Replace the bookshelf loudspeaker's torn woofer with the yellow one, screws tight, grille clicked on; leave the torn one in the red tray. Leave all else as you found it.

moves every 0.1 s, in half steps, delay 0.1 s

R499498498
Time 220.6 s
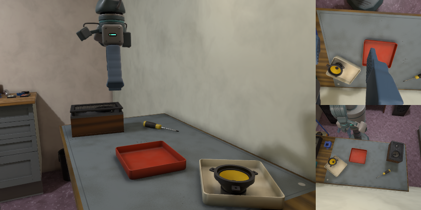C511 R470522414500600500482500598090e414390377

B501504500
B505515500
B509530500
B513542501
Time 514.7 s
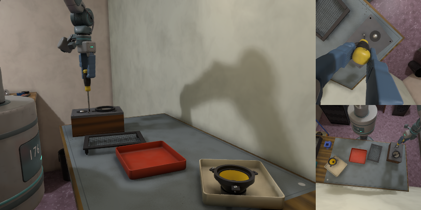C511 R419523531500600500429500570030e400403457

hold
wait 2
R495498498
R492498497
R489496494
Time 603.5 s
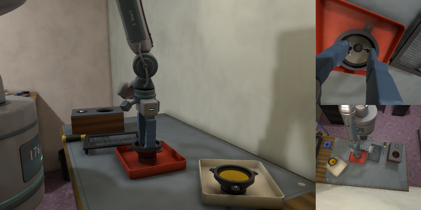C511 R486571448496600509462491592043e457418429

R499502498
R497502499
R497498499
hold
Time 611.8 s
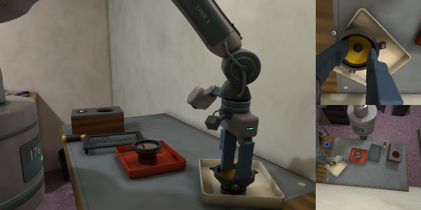C511 R541570396497600509470490595043e477438393

R498486501
hold
hold
R498486501
R496476501
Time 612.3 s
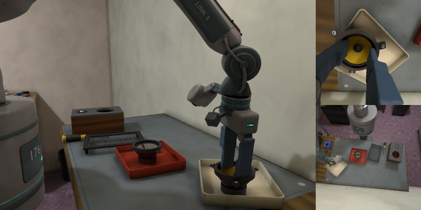C511 R541568396497600509470490595043e476436393

R493466505
R490460513500496500500
R482460526500492500500
R472464543498490501500
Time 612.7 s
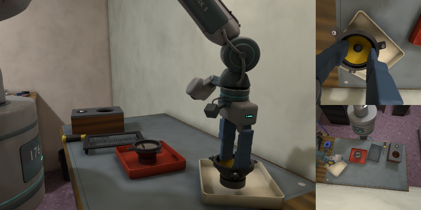C511 R540563397497599510469490595043e474432394

R458470562497486499500
R449476576499480498500
R441482586500478500500
R441484590501478502500
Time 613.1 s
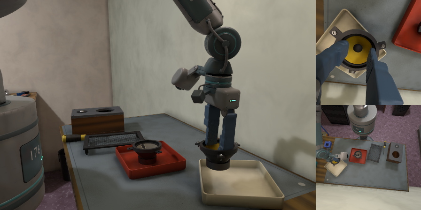C511 R532557410496600508459491591043e468424401

R439486591501478502500
R438486589500478500500
R438486589500478500500
R440486588500478500500
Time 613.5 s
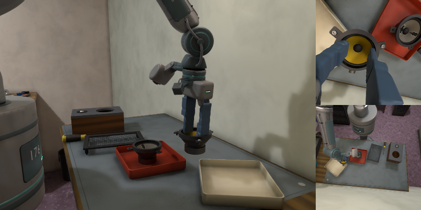C511 R520555427495600508446490584043e462418413

R438486589501478502500
R440486588501476502500
R440486588500476500500
R440486588500478500500
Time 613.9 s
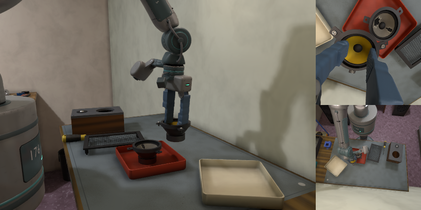C511 R506553449493600506431491571043e455414424

R440486588501478502500
R440486588503478501500
R442486587502478499500
R440486588500478500500
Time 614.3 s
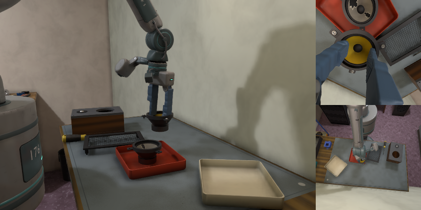C511 R493551469492600505419490558043e447412435

R440486588500478500500
R442486587501478502500
R441486586503478501500
R441486586502478499500
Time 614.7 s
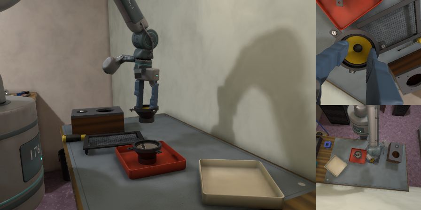C511 R480549489491600503411490544043e440413446

R440486586500478500500
R440486588500476500500
R442486587503476501500
R442486587503478501500
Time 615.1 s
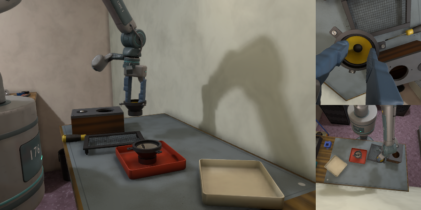C511 R469547506490600501405490530043e432415456

R442486587502478499500
R441486586502478499500
R442486581500480500500
R449486576500480500500
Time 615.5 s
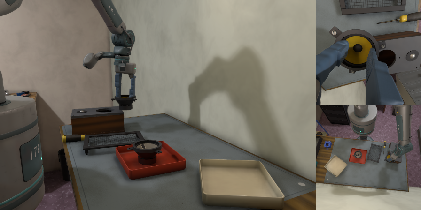C511 R454545529490600500401490511043e424419465

R457488565503484501500
R465490548503488501500
R480492525502492499500
hold
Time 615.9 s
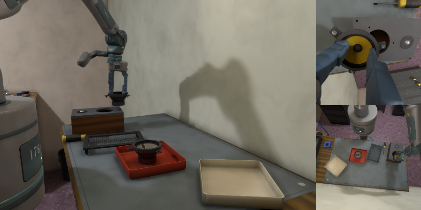C511 R445543543489599498401489499043e419425473

hold
hold
hold
hold
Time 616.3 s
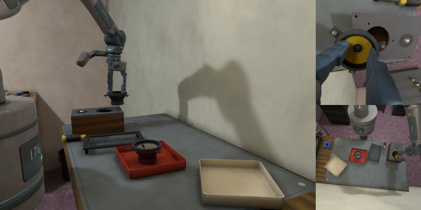C511 R444543544490599499401490497043e419425473

R484496491
R471498486
R458500480501500497500
R453500478503500497500
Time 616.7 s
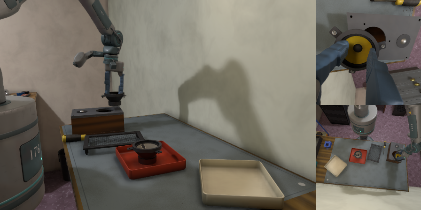C511 R441544543490599499401490497043e417424473

R453502478
R463506482501498497500
R476512488
R489514494500500500500
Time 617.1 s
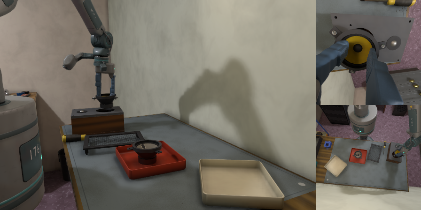C511 R431546539492600500400492496043e412420471

R496516495
R499518496
R499520496
R499520498
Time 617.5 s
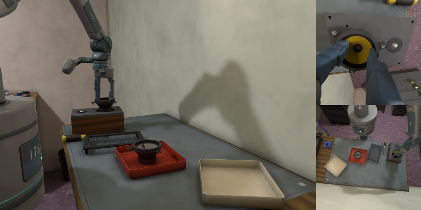C511 R430551539491600500400491496043e412422473

R499520498
R499520496
R497516497
R497512497
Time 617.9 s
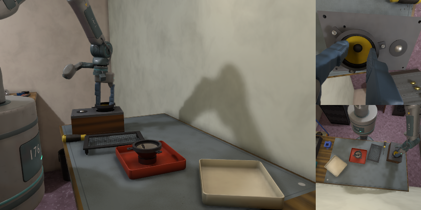C511 R430557539491600500400491496043e413425475

R499504498
hold
R499494498
hold
hold
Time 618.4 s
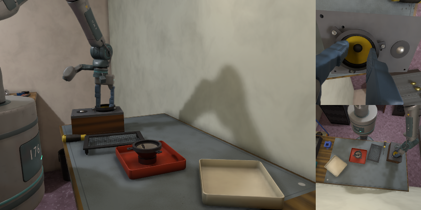C511 R430558539491600500400491496043e413426476

R499496498500506500500
R498496501500512500500
R499494503500514500500
R499494503500516500500
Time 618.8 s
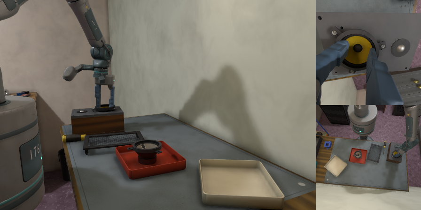C511 R430559539491600501400491502043e413426476

R498496501500516500500
R498498501500512500500
R498498501502510499500
R500498500502508499500
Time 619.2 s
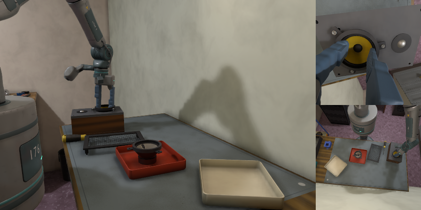C511 R430559540490600501401490513043e414427476

R499496498500506500500
R499496498500506500500
R498496501499508498500
R500494500499508498500
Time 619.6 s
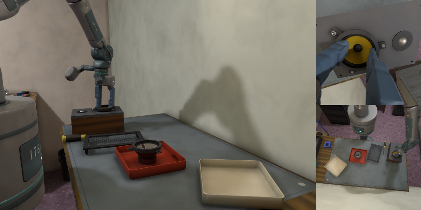C511 R430559540490600502402490518043e414427476

R499494498502506499500
R499494498502506499500
R497494499500508500500
R498494501500508500500
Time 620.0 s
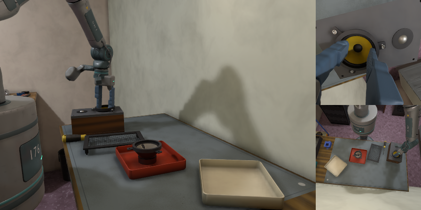C511 R430559540491600503403490523043e414427476

R500496500500506500500
R499496498499504498500
R499496496499504498500
hold
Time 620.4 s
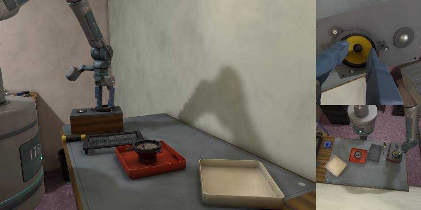C511 R430559541491600503404491527043e414427476

R499494498
hold
hold
R499494496500498500500
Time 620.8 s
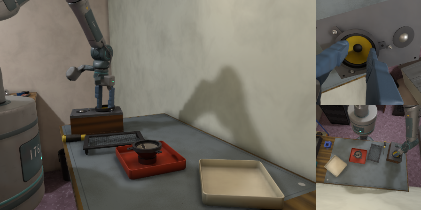C511 R431559541491600503404491528043e413427476

R499494496500496500500
R499494496500496500500
R499494496500496500500
R499496496500496500500
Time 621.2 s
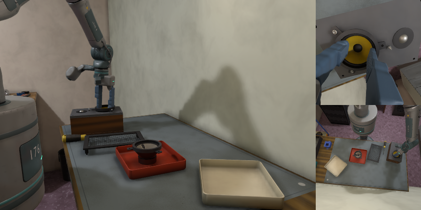C511 R430559541491600503404490525043e414427476

R499496496501496497500
hold
R497494499500498500500
R499496498
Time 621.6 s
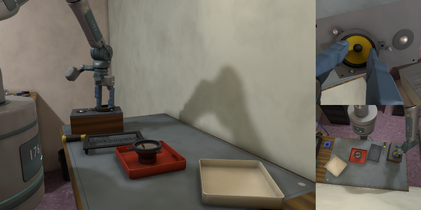C511 R430559540491600503403491523043e413427476

hold
hold
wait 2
R497494499498500501500
hold
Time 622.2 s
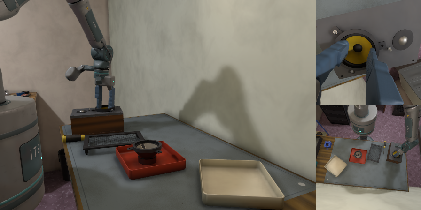C511 R430560540490600503403490523043e414427476

R497494499498500501500
hold
hold
hold
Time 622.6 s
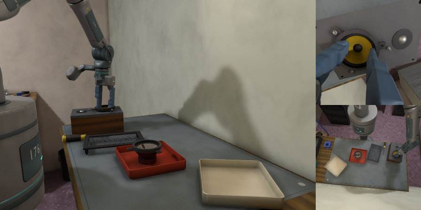C511 R430559541489599501403490523043e414428477

hold
R497496499
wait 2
R499496498
R499498498
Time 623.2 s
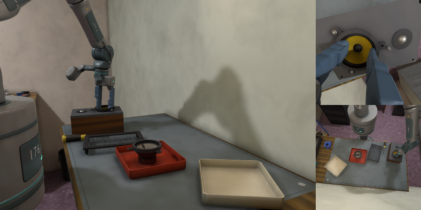C511 R430560541489599501403489523043e414428477

hold
R499496496
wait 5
R499496498
hold
R497496499
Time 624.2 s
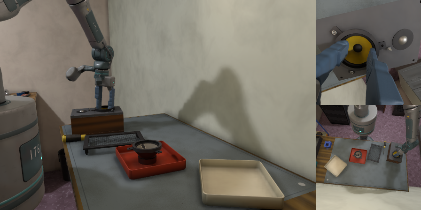C511 R430560541489599501403489523043e414428477

hold
R499494498502498499500
R499494498
hold
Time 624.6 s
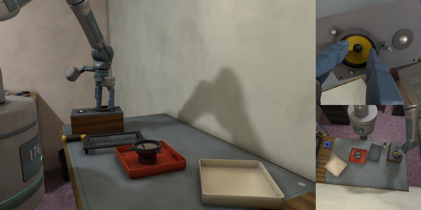C511 R430560541489599502403489522043e414428477

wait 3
R499496496
R499498496
R499498498
R499498498
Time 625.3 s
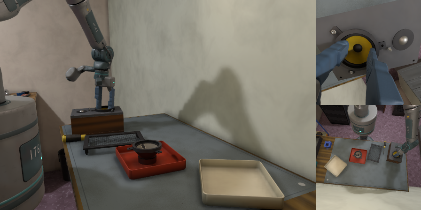C511 R430561541489599502403489522043e414428477

hold
R499500498500500500500
hold
R499498498
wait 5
R499498498500500500490
hold
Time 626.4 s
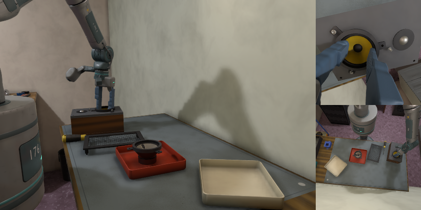C511 R430561541490599501403490522043e414429477

hold
hold
hold
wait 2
R499496496
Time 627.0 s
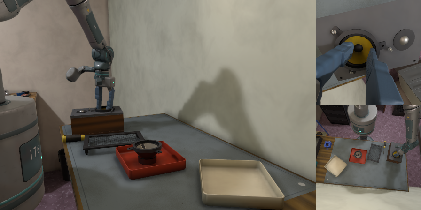C511 R430561541490599501403490522033e414429478

R501494497
R501490497
R503486497
R501482497
R501482497
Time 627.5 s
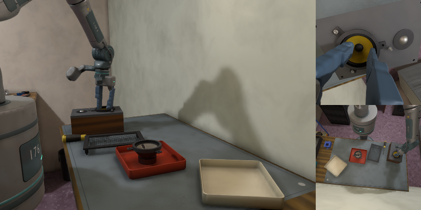C511 R431559541490599501403490522033e414428477

R499488496
R499494496
hold
hold
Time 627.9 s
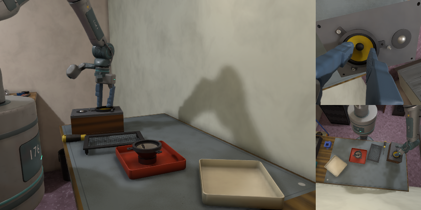C511 R431557541490599501403490522033e414427476

hold
hold
R498496494
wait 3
R499486496502494499485
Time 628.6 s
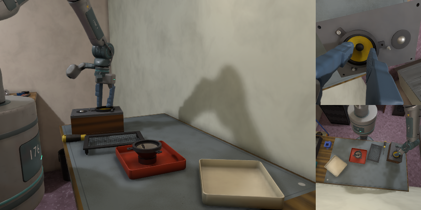C511 R431557540490599501403490522033e414427476

R496476495502488499500
R494472496502476499500
R491478495501466497500
R490486496503454497500
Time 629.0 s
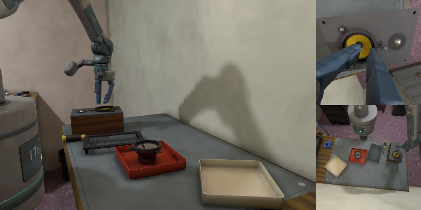C511 R430553540490600501401490509018e413424474

R486492493505444496500
R486496493506440498500
R486496491504440499500
R486496493503440497500
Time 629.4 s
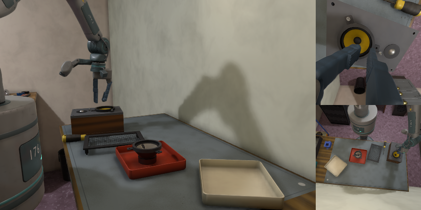C511 R428552539492600501404493472018e411422473

R484496493505440496500
R486498493505440496500
R486498493505440496500
R486496493505440496500
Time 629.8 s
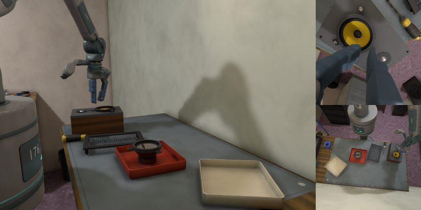C511 R425552538494600501427496432018e409421473

R486496491503440497500
R486498491503440497500
R486498493505438496500
R486496493505438496500
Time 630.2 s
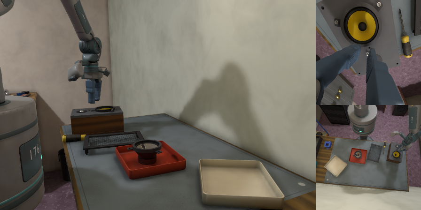C511 R422552537496600501465500406018e407419472

R486496493505440496500
R487498494503444497500
R487502494503448497500
R490506496504456499500
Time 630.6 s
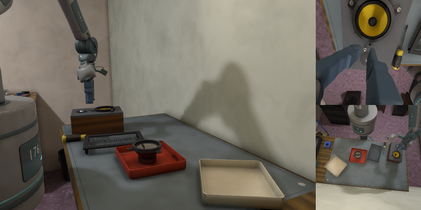C511 R420552536498600503515504401018e405417471

R491510495504468499500
R496512495502482499500
R496512495502490499500
R497506497
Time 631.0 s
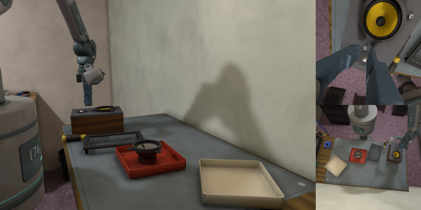C511 R418554535498600505535505407018e404418472

hold
hold
hold
R499498498
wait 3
R500502500500502500500
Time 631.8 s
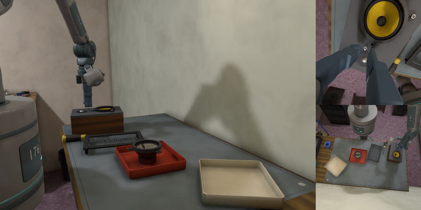C511 R418556535498600505537506407018e404419472

R501506502
R503510503497502499500
R503510501
R498510501500502500500
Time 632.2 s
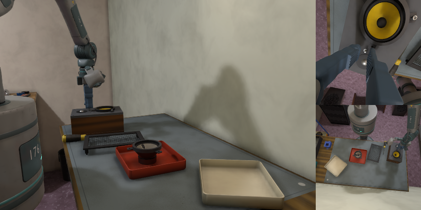C511 R419558536498600504535504407018e405420474

R498506501
R498502501
R496500501
R497498503
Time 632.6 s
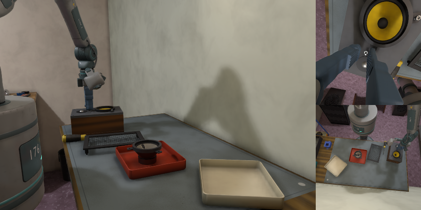C511 R419560537498600504535505406018e405422475

R497498503
R497498503
R495496504
R494496507
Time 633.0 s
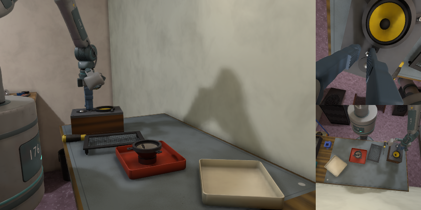C511 R418560538498600504535505406018e405422476

R494498507
R494498507
R495498509
R495498509
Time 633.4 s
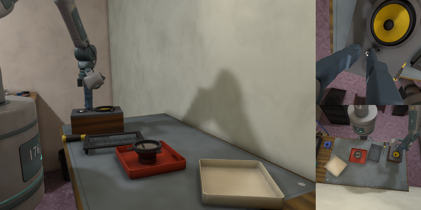C511 R417560540498600504535505406018e404423476

R495496509
R495496509
R495496509
R495498509
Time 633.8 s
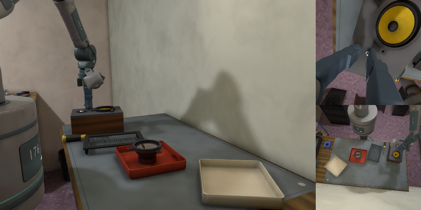C511 R416560542498600504535505406018e403424477

R495498509
R496498506
R495498504
R497496503
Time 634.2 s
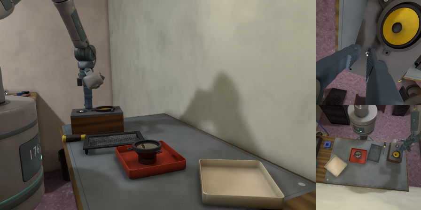C511 R416560544498600504535505406018e403426478

R496496501
hold
hold
hold
R500496496
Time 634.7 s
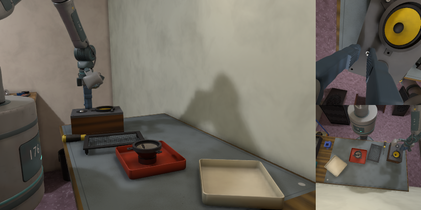C511 R415560545498600504535505406018e403426479

hold
R500496494500508500500
R499498492499516498500
R499498492497528499500
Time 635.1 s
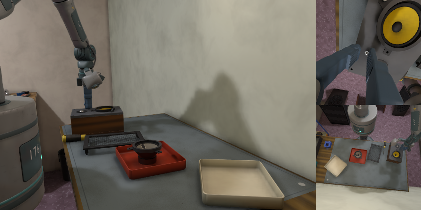C511 R416560545498600504533505406018e403426478

R495496493496540500500
R494496496496548500500
R495498498496552500500
R495498498496552500500
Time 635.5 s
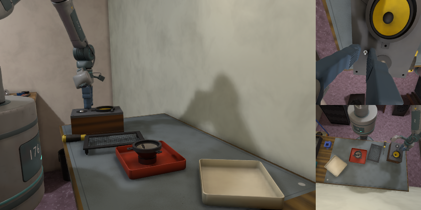C511 R415559544500600502505502400018e402426479

R494496500496550500500
R494496500496550501500
R496498500496552501500
R496498500496552501500
